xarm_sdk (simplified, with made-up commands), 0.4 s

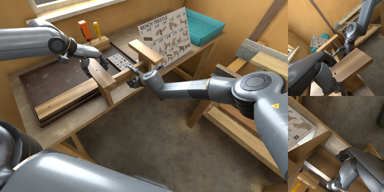R 623 246 947, 54 84 -2, -1 -2 -100, 63, tips 17 7 124, 27 87 125, 6 87 125, -16 87 121. L 478 343 1065, 0 1 -100, -83 56 1, 53, tips 17 -11 124, 27 -81 125, 6 -81 124, -16 -81 121. Base. Camera 120 21 1465, 57 17 -80, 29 -96 0
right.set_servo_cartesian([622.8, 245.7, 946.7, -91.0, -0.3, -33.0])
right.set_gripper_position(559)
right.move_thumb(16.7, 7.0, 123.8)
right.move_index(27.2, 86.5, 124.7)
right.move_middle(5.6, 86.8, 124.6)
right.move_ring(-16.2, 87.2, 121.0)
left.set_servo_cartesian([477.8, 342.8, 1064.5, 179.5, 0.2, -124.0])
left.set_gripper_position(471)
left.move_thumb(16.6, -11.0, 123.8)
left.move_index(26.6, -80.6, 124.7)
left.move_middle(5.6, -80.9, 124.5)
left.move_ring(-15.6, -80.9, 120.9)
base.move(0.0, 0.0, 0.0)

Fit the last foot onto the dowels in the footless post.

right.set_servo_cartesian([622.9, 246.4, 944.9, -91.2, -0.1, -32.9])
right.set_gripper_position(429)
right.move_thumb(22.0, 56.4, 109.9)
right.move_index(28.2, 59.9, 121.7)
right.move_middle(2.6, 70.8, 121.5)
right.move_ring(-20.3, 81.1, 120.8)
left.set_servo_cartesian([478.5, 343.4, 1056.7, 179.5, 0.2, -124.0])
left.set_gripper_position(343)
left.move_thumb(21.6, -59.7, 107.6)
left.move_index(24.7, -53.4, 118.0)
left.move_middle(5.6, -64.5, 120.5)
left.move_ring(-14.7, -73.4, 120.0)
